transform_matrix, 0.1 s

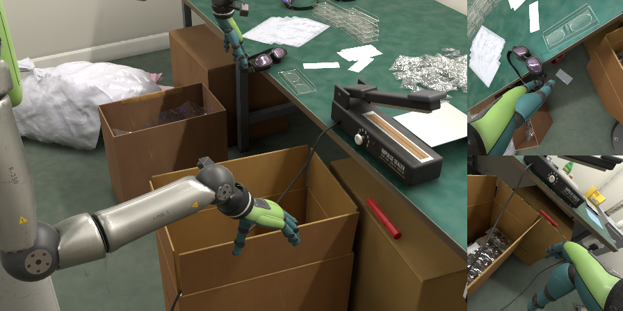R 498 -250 698, 0 0 -100, 100 0 0, 96, tips 15 -12 123, 21 106 124, 4 106 125, -13 107 122, -28 104 102. L 658 377 798, -54 -4 -84, -82 -22 53, 37, tips 68 -88 86, 33 -135 106, 6 -145 111, -21 -136 106, -46 -114 94. Camera 105 -1073 1555, 31 76 -57, 92 -39 -2
right matrix: 0.000 1.000 -0.001 0.498 1.000 0.000 0.000 -0.250 0.000 -0.001 -1.000 0.698; gripper: 0.096; thumb: 0.015 -0.012 0.123; index: 0.021 0.106 0.124; middle: 0.004 0.106 0.125; ring: -0.013 0.107 0.122; little: -0.028 0.104 0.102
left matrix: 0.205 -0.816 -0.540 0.658 -0.975 -0.221 -0.036 0.377 -0.090 0.533 -0.841 0.798; gripper: 0.037; thumb: 0.068 -0.088 0.086; index: 0.033 -0.135 0.106; middle: 0.006 -0.145 0.111; ring: -0.021 -0.136 0.106; little: -0.046 -0.114 0.094

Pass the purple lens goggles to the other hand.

right matrix: 0.000 1.000 0.000 0.498 1.000 0.000 0.001 -0.250 0.001 0.000 -1.000 0.698
left matrix: 0.197 -0.822 -0.535 0.662 -0.976 -0.215 -0.028 0.378 -0.092 0.528 -0.844 0.810; thumb: 0.069 -0.088 0.086; ring: -0.021 -0.137 0.105; little: -0.047 -0.115 0.093
